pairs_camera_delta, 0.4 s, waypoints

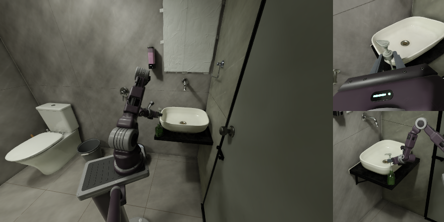R -64 29 961, 44 10 89, 86 23 -45, 33. Camera 683, 0 -89 -46

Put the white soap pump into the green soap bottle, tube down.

position x=-4 y=+56 z=+19 rotation rx=-0.1 ry=+0.1 rz=+0.6 grip=-6
